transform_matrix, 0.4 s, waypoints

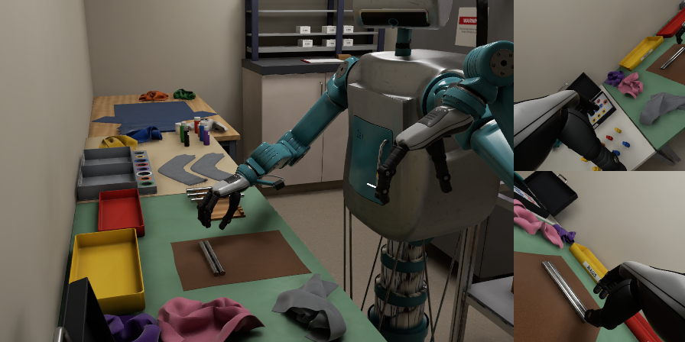R 519 -67 68, 36 12 -92, 87 30 38, 32, tips 15 23 124, 21 70 125, 4 71 126. L 292 442 312, 0 0 -100, -100 0 0, 96, tips 15 12 123, 21 -106 124, 4 -106 125. Base. Camera 749 1102 589, -27 -91 -31, -96 28 0
right matrix: -0.324 0.873 0.364 0.519 0.946 0.301 0.120 -0.067 -0.005 0.383 -0.924 0.068; gripper: 0.032; thumb: 0.015 0.023 0.124; index: 0.021 0.070 0.125; middle: 0.004 0.071 0.126
left matrix: 0.000 -1.000 -0.001 0.292 -1.000 0.000 -0.001 0.442 0.001 0.001 -1.000 0.312; gripper: 0.096; thumb: 0.015 0.012 0.123; index: 0.021 -0.106 0.124; middle: 0.004 -0.106 0.125
base: 0.000 0.000 0.000

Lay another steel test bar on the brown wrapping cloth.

right matrix: -0.683 0.706 0.187 0.496 0.730 0.660 0.175 -0.162 0.001 0.256 -0.967 0.069; thumb: 0.015 0.023 0.125; index: 0.021 0.069 0.125; middle: 0.004 0.070 0.126
left matrix: 0.001 -1.000 -0.002 0.292 -1.000 -0.001 0.000 0.442 0.000 0.002 -1.000 0.312
